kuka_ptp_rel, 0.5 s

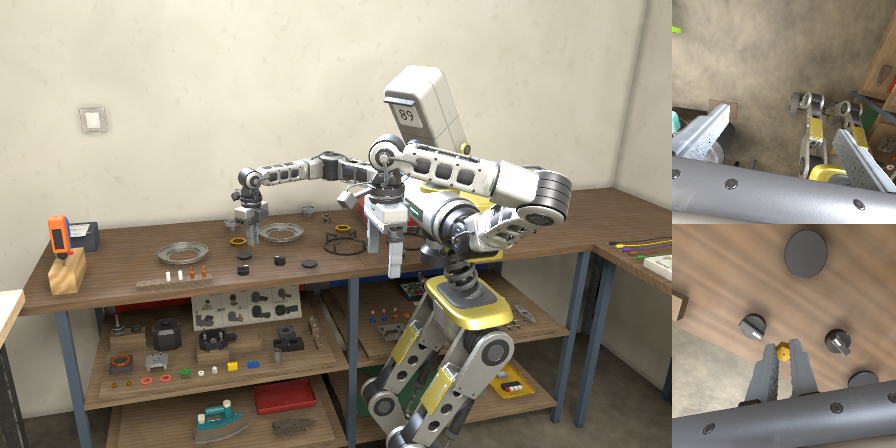R joints 90 62 -90 80 -90 89 66, 488 -404 100, 1 0 -100, -74 -68 -1, 13. L joints 0 124 25 106 131 -101 28, 321 346 344, 0 0 -100, 0 -100 0, 110. Torso joints 377. Base. Camera 673 1278 789, -25 -90 -35, -96 26 1

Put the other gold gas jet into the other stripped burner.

R: PTP_REL {A1 -1.29, A2 22.07, A3 1.63, A4 17.26, A5 0.03, A6 0.47, A7 -21.26}
R: GRIP(0.4)
